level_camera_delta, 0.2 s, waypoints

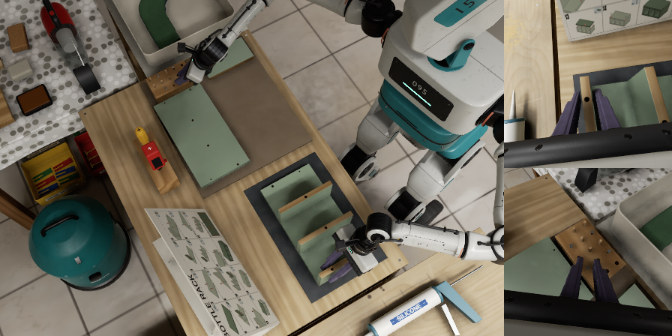R -317 1558 998, -56 82 15, 26 0 96, 20. L 147 1541 328, -41 88 -24, -49 0 87, 30. Base. Camera 1628, -4 92 39, 100 5 0

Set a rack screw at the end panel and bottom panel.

R500505501500500500500 L500500500 B500500500
